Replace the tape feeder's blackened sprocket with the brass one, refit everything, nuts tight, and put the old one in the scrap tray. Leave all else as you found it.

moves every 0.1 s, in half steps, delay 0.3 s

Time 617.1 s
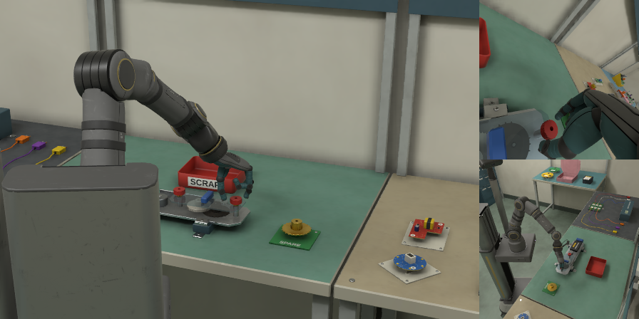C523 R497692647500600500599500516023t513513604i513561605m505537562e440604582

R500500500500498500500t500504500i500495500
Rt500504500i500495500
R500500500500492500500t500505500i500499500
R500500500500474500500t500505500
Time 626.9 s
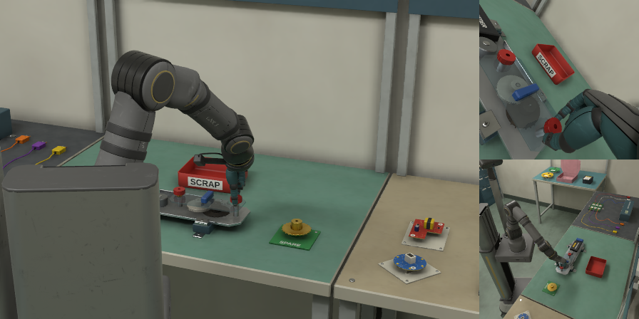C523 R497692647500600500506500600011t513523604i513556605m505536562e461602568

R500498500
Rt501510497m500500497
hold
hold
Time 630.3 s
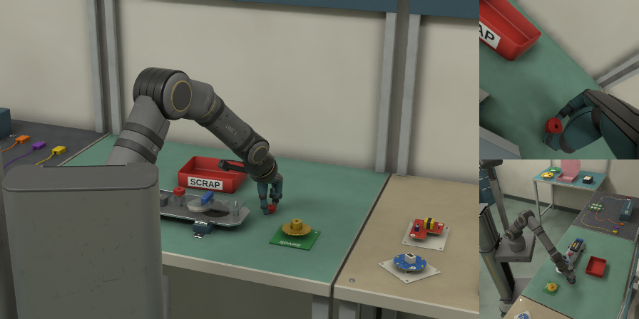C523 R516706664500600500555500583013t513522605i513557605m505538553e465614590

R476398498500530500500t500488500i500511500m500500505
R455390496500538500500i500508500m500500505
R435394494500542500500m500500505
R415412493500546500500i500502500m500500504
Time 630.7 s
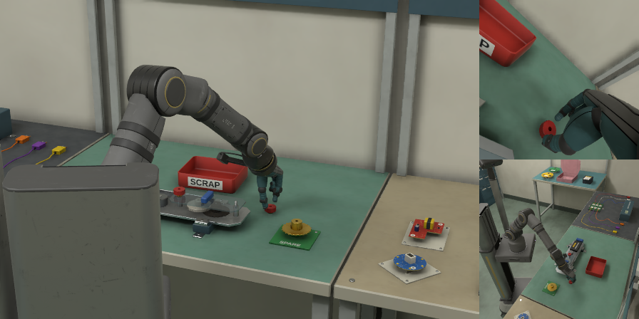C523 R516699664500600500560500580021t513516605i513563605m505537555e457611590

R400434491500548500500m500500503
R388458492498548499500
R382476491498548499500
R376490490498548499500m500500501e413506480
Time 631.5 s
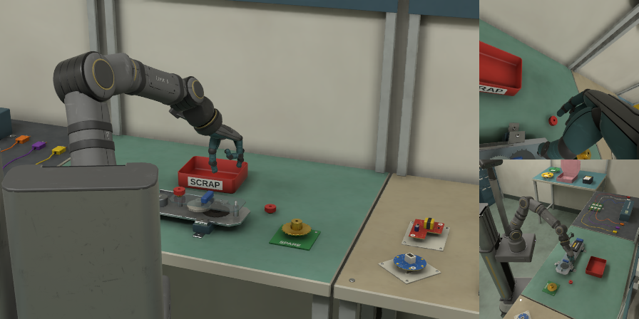C523 R487679662499600500591501542032t513509605i513570605m505537562e426607583

R429532493498524499500
R461528497499514502500
hold
hold
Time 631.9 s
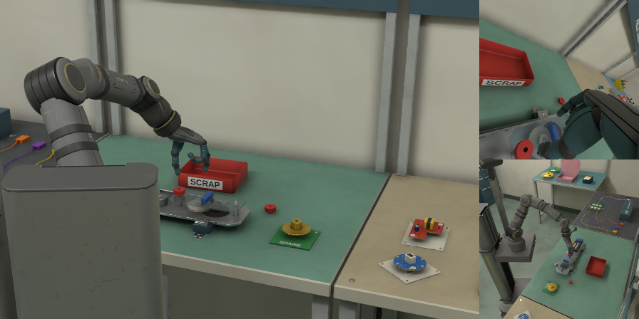C523 R468682660500600500598500522032t513509605i513570605m505537562e416610582

hold
hold
hold
R500512500t500505500i500494500
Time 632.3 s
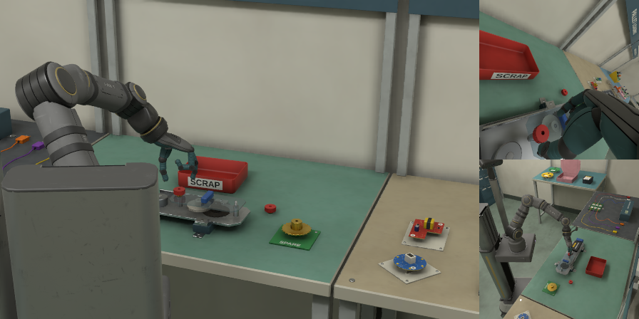C523 R465685660500600500598500517032t513509605i513570605m505537562e414611583

R500526500
R500534500t500505500i500495500
R500536500t500504500i500495500
R501530498t500504500
R501526498t500504500i500496500
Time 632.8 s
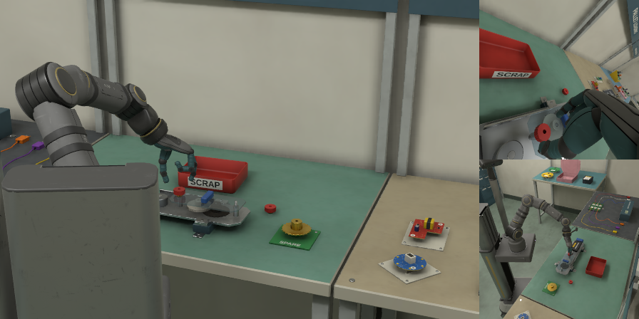C523 R464687660499600500598501517026t513513605i513565605m505537562e414612584

Rt500504500i500496500
R502508501500498500500t500504500i500496500
R502502501500496500500t500505500i500496500
Rt500505500i500496500
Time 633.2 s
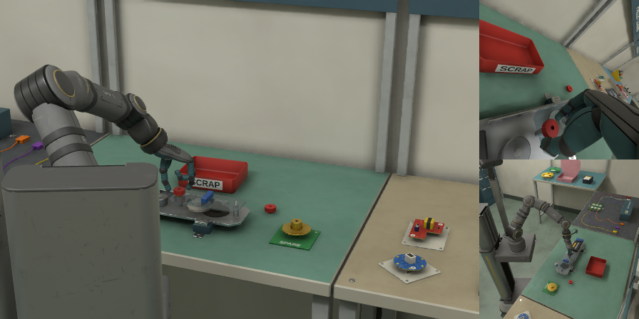C523 R464692659499600500598501517019t513517605i513561605m505537562e413614585

R500500500500496500500t500505500i500496500
R500500500500492500500t500505500i500501500
R500500500500474500500t500506498i501494498
R502500501500454500500t501516494i502482494m500500497
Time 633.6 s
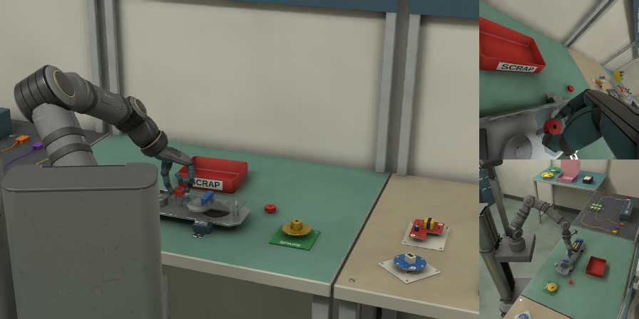C523 R464692659500600500598500519012t513522605i513557605m505537562e413614585

R502500501500438500500t502525490i504473489
R502500501500428500500t502527489i505472488
R500498500500426500500m500500497
R499500502500426500500t503528488
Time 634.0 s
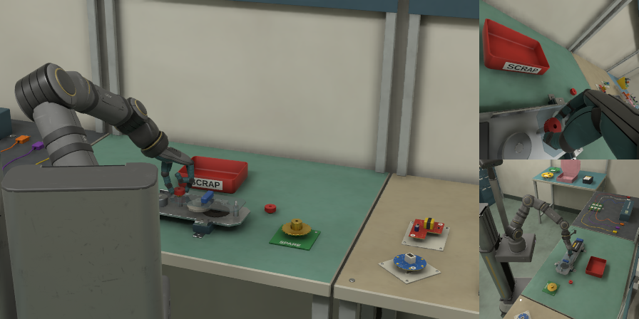C523 R464693660500600500594500533010t513524604i512556605m505537561e416610582

R500500500500426500500m500500497
R500500500500426500500m500500497
R500500500502426501500
R500500500502426501500
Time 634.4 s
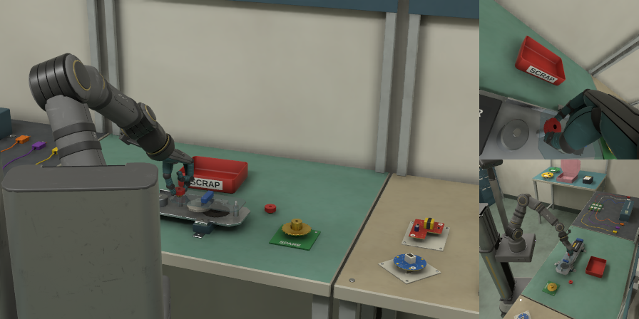C523 R464693660500600499574501567009t512524604i513555605m505537558e426604577

R500498500500428500500m500500498
R502498501501430498500
R501498503501448498500
R501498503502468501500
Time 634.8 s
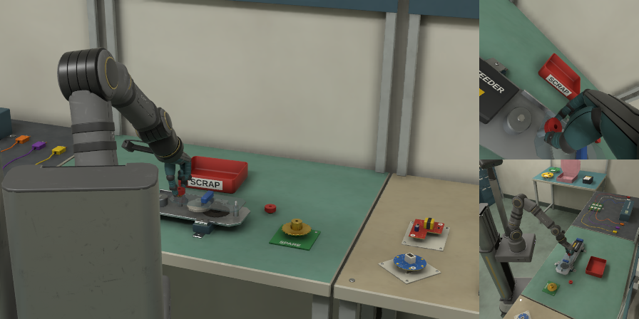C523 R464693659499600499541501591009t512525604i513555605m505537555e440601573

R499498502
hold
hold
hold
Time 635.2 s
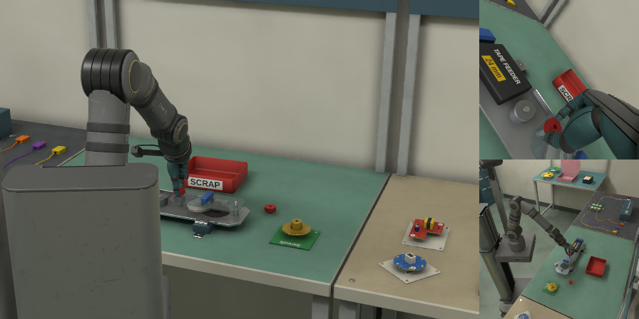C523 R464693659501600500515500599009t513525604i513555605m505537553e446600572

hold
R500498500500498500500t503524491i503477491m500501499
Rt501510497i501490497
R497498501500496500500t501499500i495501500m500499500
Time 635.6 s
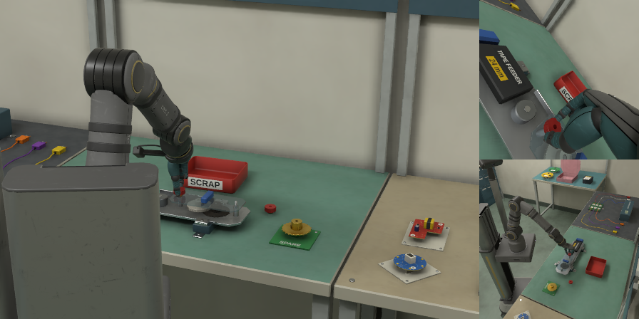C523 R464693659500600500514500599009t513525604i513555605m505537553e446600572

R497498501500496500500i491503500m500499501
R500498500500496500500t504498500i498502500
R504498497500496500500t503498500i499502500
R504500493500500500500t502495500i499504500
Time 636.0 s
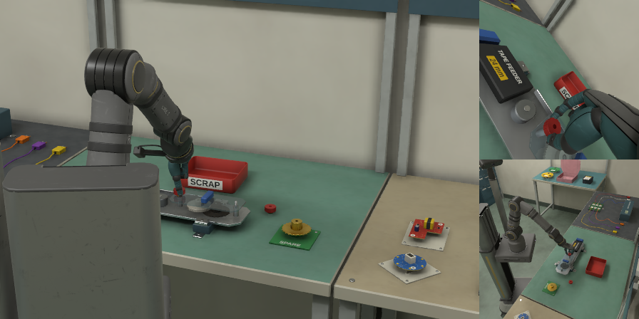C523 R464692660500600500513500599011t509523604i515556605m505537553e446600572

R503500486500506500500t501494500i499506500m500500504
R484500475t500495500m500500505
R464500462m500500505
R460500456i500501500m500500505
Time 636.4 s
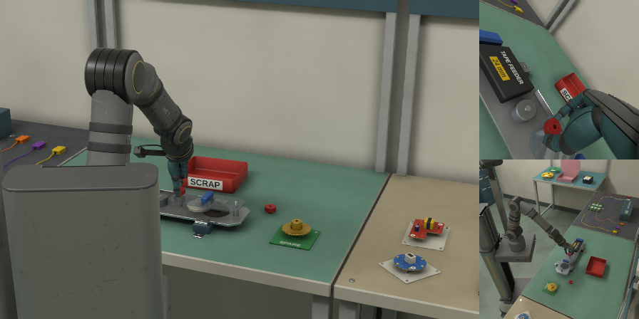C523 R465692659500600500511500599016t513520604i513560605m505537554e446600571

R474500452
R501500460i500492499
R527500476i499492499m500500501
R546500500i499494499
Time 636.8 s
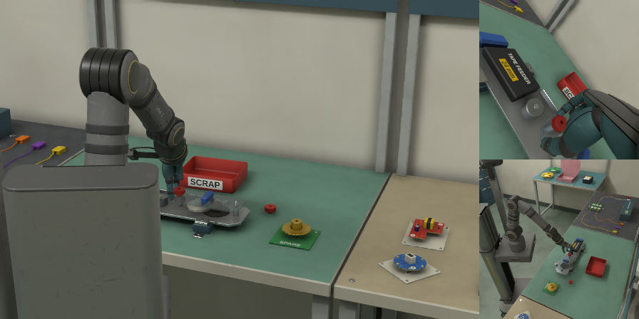C523 R460692654500600500514500599025t513516604i513571606m505537561e444599565

R553500520i499498500
R544500536i499502501
R528502545i499507501
R499502540i499511502
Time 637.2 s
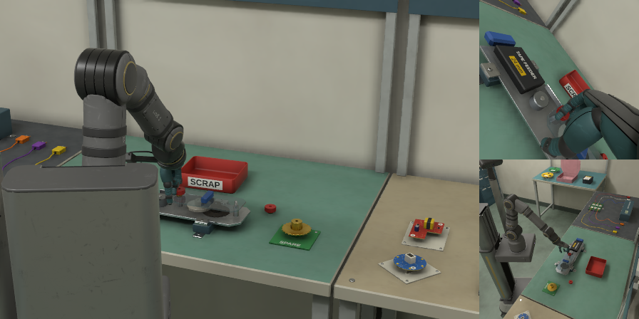C523 R463692650500600500513500599019t513516604i514558604m505537562e445598564

R473502529i499514502
R454502505i499512501
R445502484i500506500
R456500467i501501500
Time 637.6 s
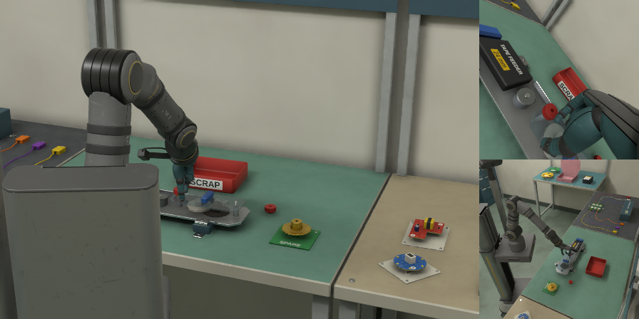C523 R467692655500600500514500599020t513516604i512560605m505537562e446600569

R473500458i502495500
R501500464i502491501
R527500476i501489500
R546500500i500490500
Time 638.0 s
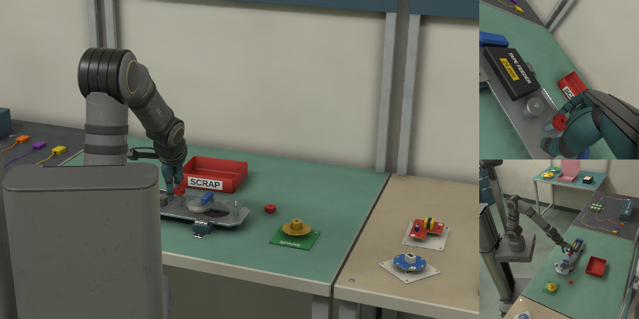C523 R460692654500600500514500599028t513516604i512575605m505537562e444599565

R556500519i499492499
R549500536
R531502544i498505501
R501502539i497510502
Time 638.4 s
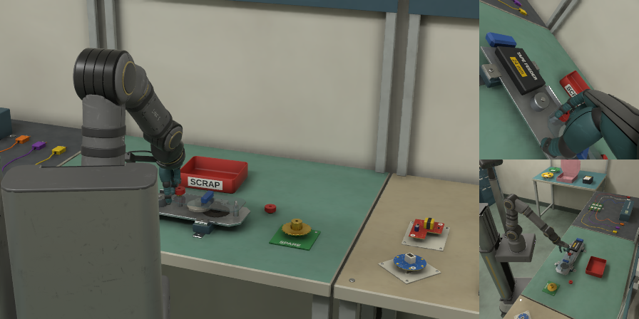C523 R463692650500600500513500599020t513515604i515559605m505537562e444598564

R473504529i497514502
R453504506i498514501
R442502485i500509500
R455500466i501502500
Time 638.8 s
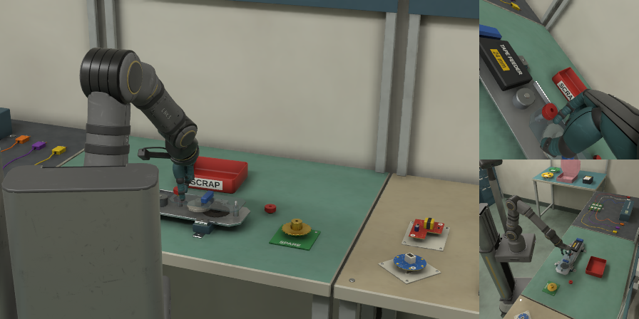C523 R468692655500600500514500599018t513516604i512557605m505537562e445600569

R473500458i502496500
R501500464i502491501
R526500478i501489500
R546500500i500489500
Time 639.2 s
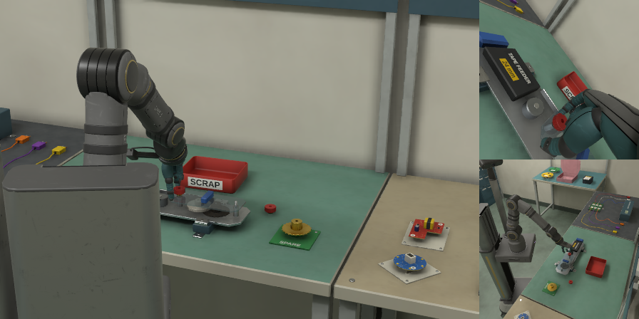C523 R460692654500600500514500599028t513516604i512575605m505537562e444599565

R556500519i499492499
R549500536i498498500
R531502544i498505501e498510546
R502504542i497511502
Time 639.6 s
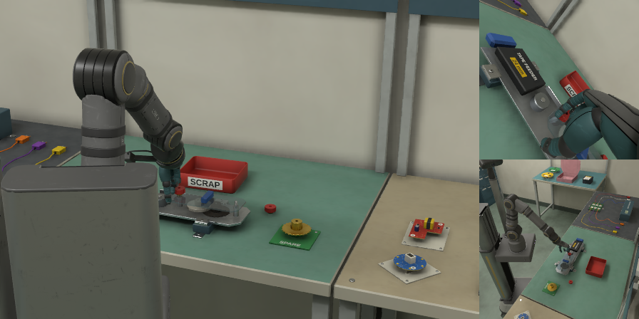C523 R462692650500600500513500599020t513515604i515559605m505537562e444598564

R475504534i497514502
R452502513i498514501
R444502490i499509500
R454500468i500503500
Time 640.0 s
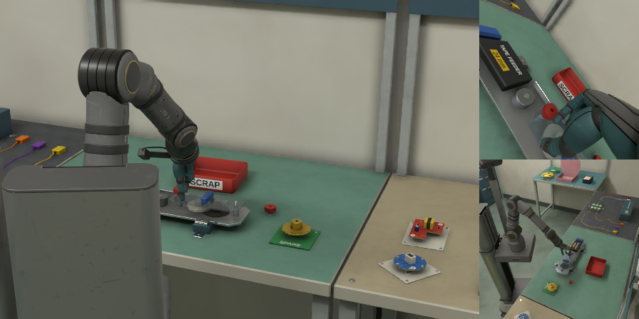C523 R467691655500600500514500599019t513516604i512557605m505537562e444600570

R475500457i501499500
R503500461i501497500
R529500472i501495500
R549500494i500496500
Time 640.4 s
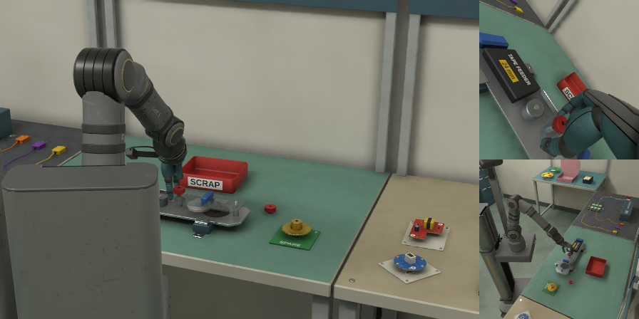C523 R460692654500600500514500599026t513516604i511571605m505537562e443599566

R557500517i499498500
R548500537
R530502550i499507501
R505502550i499509501
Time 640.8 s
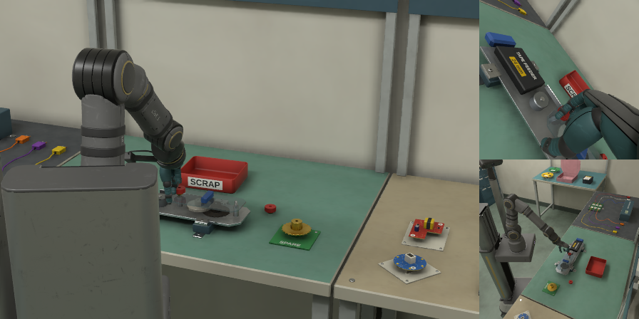C523 R463692650500600500514500599020t513515604i514560605m505537562e444598564

R487502541i500506500
R480500528i500501500
R481498519i501497500
R484498512
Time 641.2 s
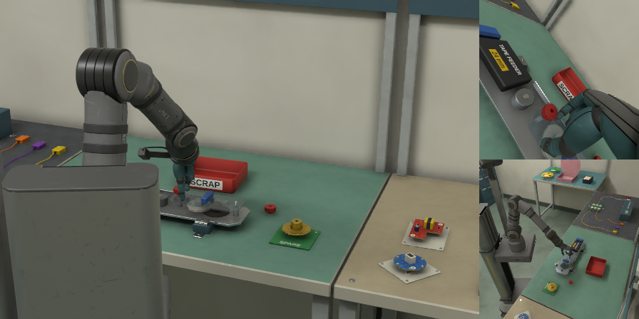C523 R467692656500600500514500599023t513516604i512565605m505537562e443600571

hold
hold
hold
hold
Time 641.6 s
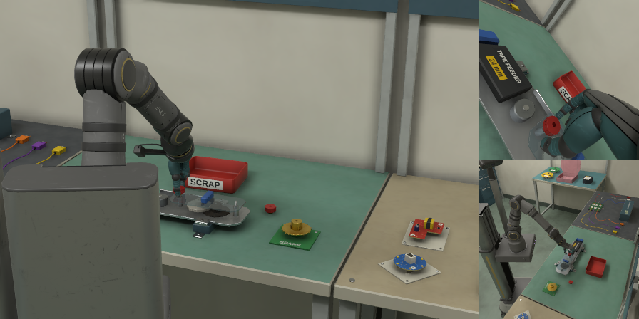C523 R464692659500600500514500599022t513516604i513564605m505537562e442600572

R502502501t500502500i500497500
R502502501500498500500t500504500i500495500
R502502501500496500500i500495500
R502502501500490500500t500504500i500495500
R502500501500478500500t500504500i500495500
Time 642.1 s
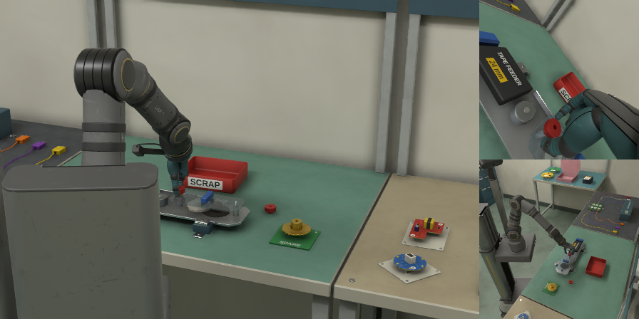C523 R464692660500600500514500599019t513517604i513561605m505537562e442600573

R502500501500466500500i500495500
R500500500499456502500t500504500i500499500
R500500500500452500500t500499500i500498499
R500498500500450500500t500503499i500493498
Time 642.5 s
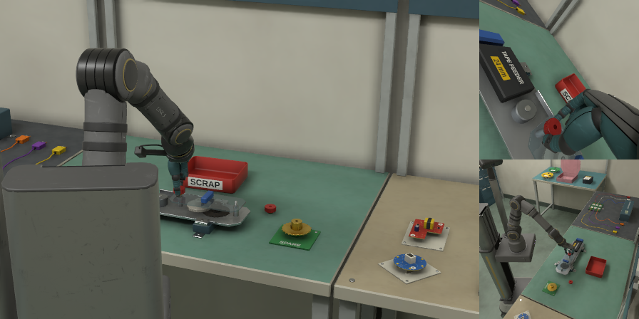C523 R464692660500600500504500600013t513521604i513556606m505537562e444601573

R502496501500450500500t500507498i501489497m500500497
R500496500500448500500t501510498i502488497
R503496499502452501500
R503496499502464501500m500500497
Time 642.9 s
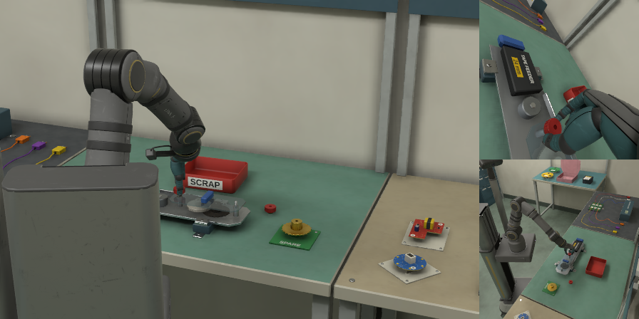C523 R464692660500600500478500598011t513522604i513555605m505537561e446601575

hold
R500498500m500500497
Rm500500497
hold
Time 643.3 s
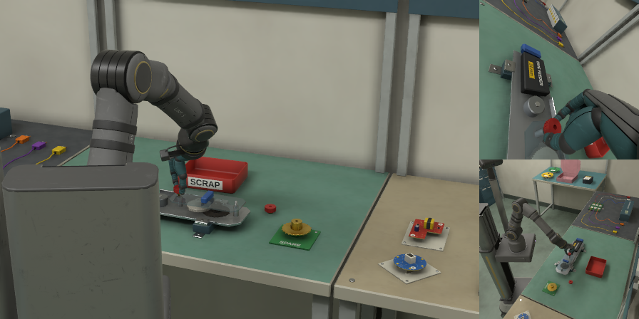C523 R464691660500600501457500590011t513522604i513555605m505537558e448603578

hold
R500488500i501489497m500501498
R501474503498502499500
R495462513500510500500
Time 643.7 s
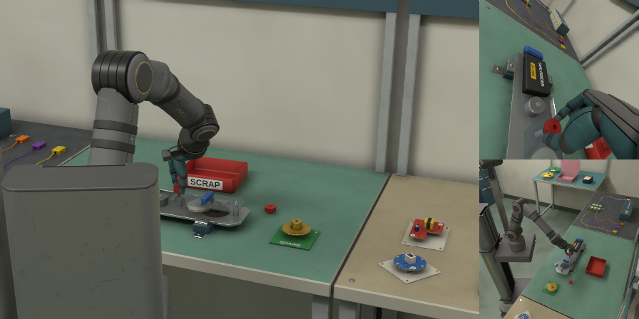C523 R464691660500600501456499590011t513522604i513554605m505537555e449603578

R487458527500520500500
R478464549500532500500
R469474570500540500500
R463484580500546500500
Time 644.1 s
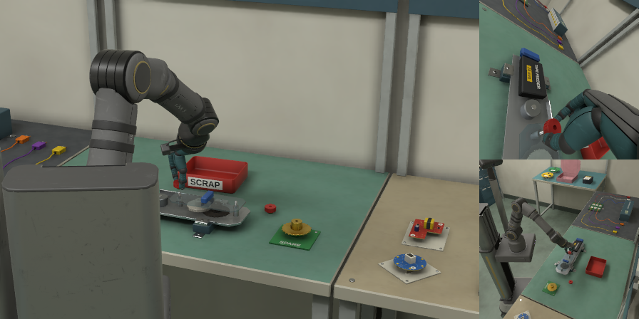C523 R464687661500600500460500592011t513522604i513554605m505538553e447602577

R461490584502548501500
R462494582502550501500
R465498581502550501500
R465500581502552501500e433534552
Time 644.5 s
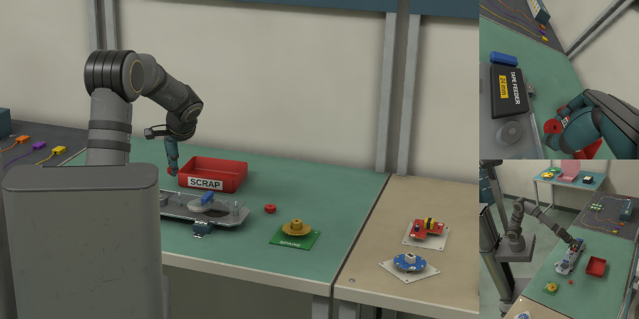C523 R459684672500600499482501598011t513522604i513554605m505538553e444603580

R464504578503552499500
R465506577503552499500
R464512574503550499500
R467522573503550499500
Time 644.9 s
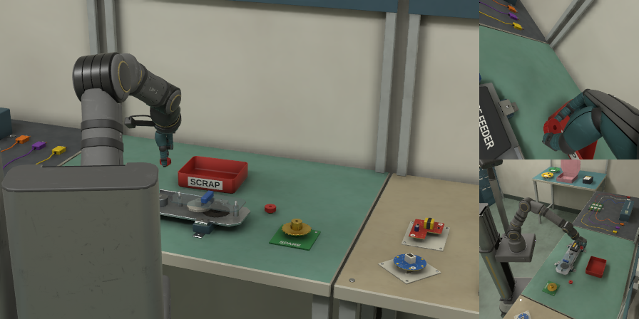C523 R454684685500600499510501600011t513522604i513554605m505538553e435608588

R466534570501550498500
R470548563501550498500
R474562556503550499500
R479576543502548501500
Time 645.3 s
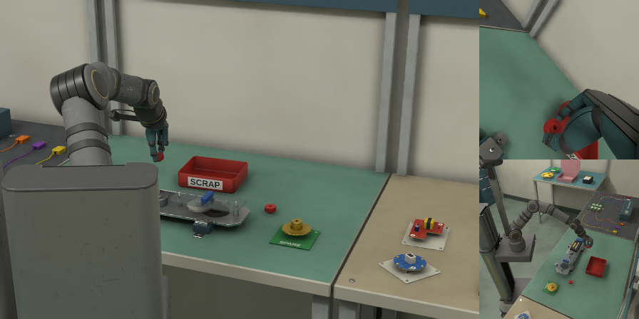C523 R448687696500600500536500593011t513522604i513554605m505538553e423619598

R484584530502544501500
R490578518502534501500
R496562507500524500500
R501540503
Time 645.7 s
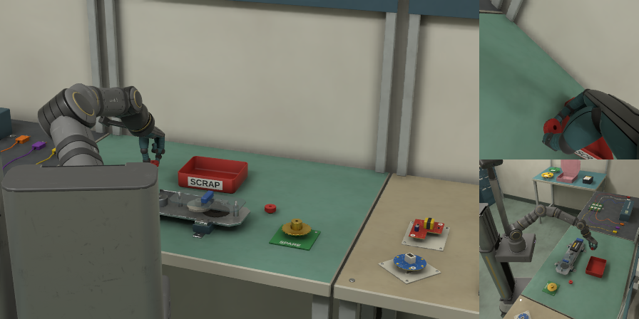C523 R445697704500600500559500580011t513522604i513554605m505538553e416634606

R503520499500506500500
hold
hold
Rt500510497
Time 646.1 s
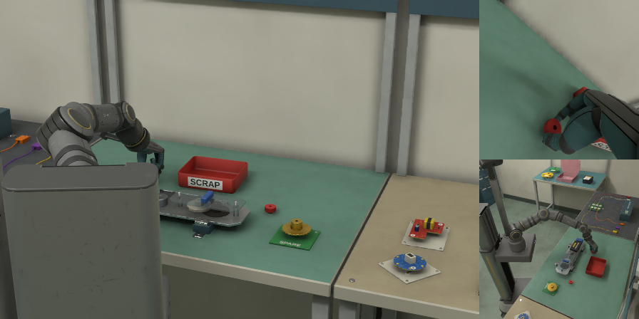C523 R444706705500600500567500574011t513522604i513554605m505538553e415641609

hold
Rt500508498i501492498
R500500500500498500500t500503500i500497500
Rt500499500i500501500
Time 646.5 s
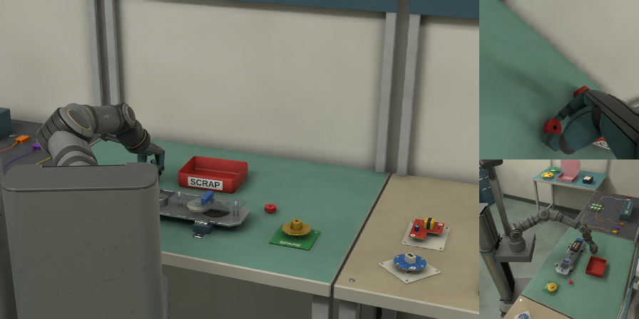C523 R444706705500600500568500574011t513522604i513554605m505538553e414641609

R502498501t500499500i500501500
R502494501t500498500i500502500
R503472499502506501500t500498500i500502500
R503446495504512500500t500494500i500506500m500500501
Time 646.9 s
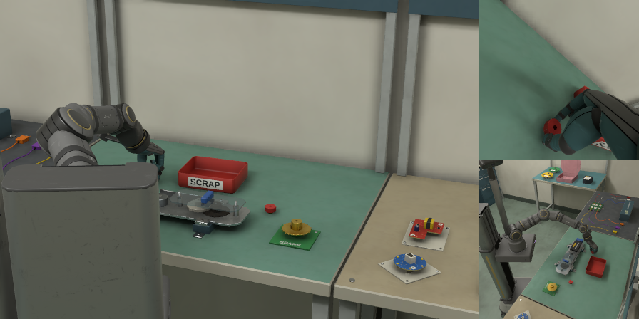C523 R444706705500600500567500574014t513521604i513556606m505538553e414641609

R508416486506524501500i500507500m500499505
R517398473508536502500m500500505
R528398456510544503500m500500505
R539408441512548504500m500500505
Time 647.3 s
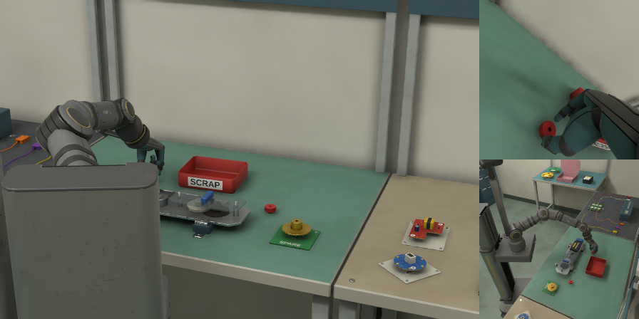C523 R445699705500600502571499570021t513516604i513561606m505537555e414639607

R545426429513550505500m500499504
R550444420512550502500e465466451
R553462415512550502500e462474452
R554474413512550502500e465482456
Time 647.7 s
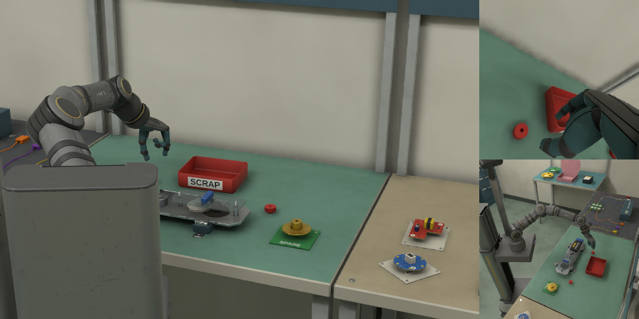C523 R449684697499600508586496551023t513514604i513564606m505537561e410631601

R555482411512550504500e467486460
R556490410512550504500e471488461
R558496411512550504500
R559500409512550502500
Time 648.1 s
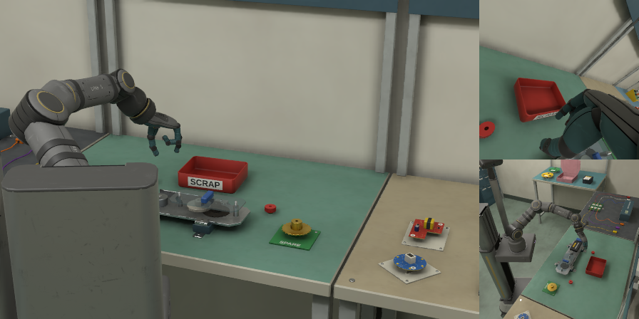C523 R457679684501599515597495526023t513514604i513564606m505536562e405627594

R560504407512550502500
R560506405512550504500
R564512403512550504500
R566520404510548503500
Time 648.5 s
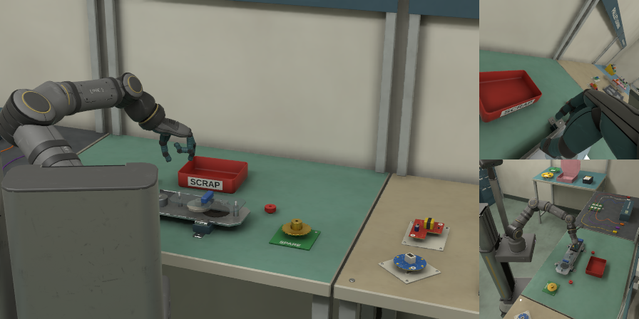C523 R466679670504598522600496498023t513514604i513564606m505536562e401626589

R558532422508540502500
R546540445506530501500
R530532471504518500500
hold
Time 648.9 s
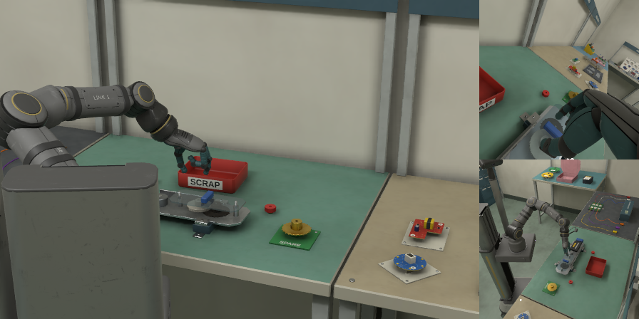C523 R476681655508596526596499473023t513514604i513564606m505536562e399626586

R507508495500504500500
hold
hold
hold
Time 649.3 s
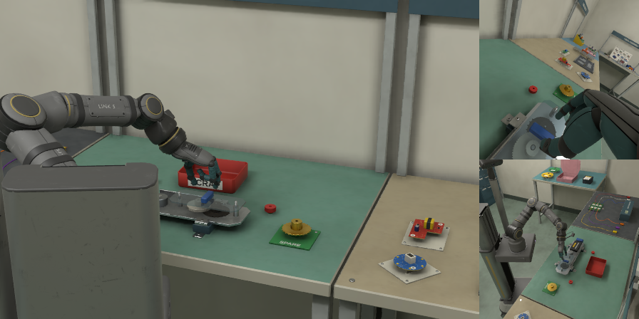C523 R480685651510596528594500465023t513514604i513564606m505536562e398627587

R501512503t500503500i500496499
R502524505t500505500i500493499
R502532508t500505500i500494500
R504534509500502500500t500504500i500496500
R504532509t500504500i500496500
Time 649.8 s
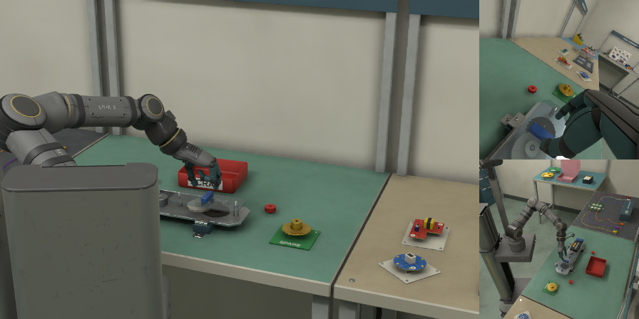C523 R480686651510596527594500465021t513516604i513562605m505536562e398628588

R505526507t500504500i500495500
R503518506t500504500i500495500
Rt500504500i501495500
Rt500504500i501495500
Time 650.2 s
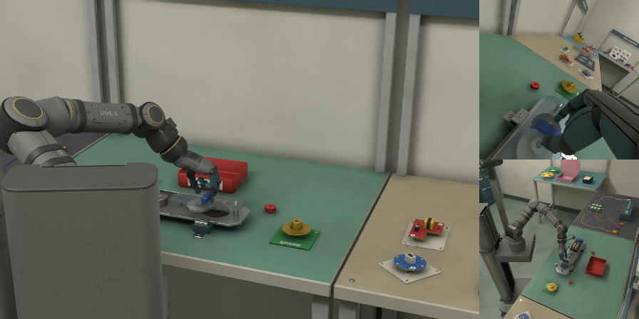C523 R480692652511596527593500464013t513521604i513556605m506536562e399630590

Rt500504500i501495500
R500500500t500504500i499500500
Rt500501500i500498500
Rt500504499i501494498
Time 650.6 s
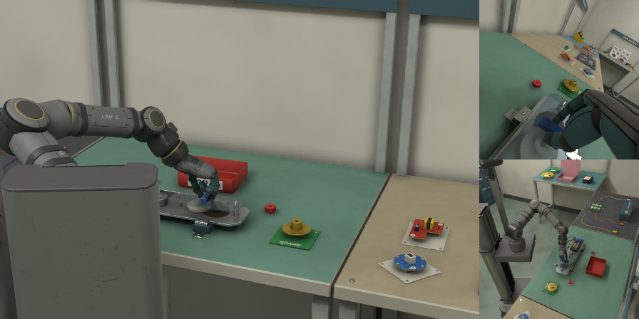C523 R480693653511596527593500464006t513525604i513551606m506536562e399631591

Rt500507497i502489496m500500497
R502496501
R500482500t500507498i501491497
R500464500m500500497
R492444498
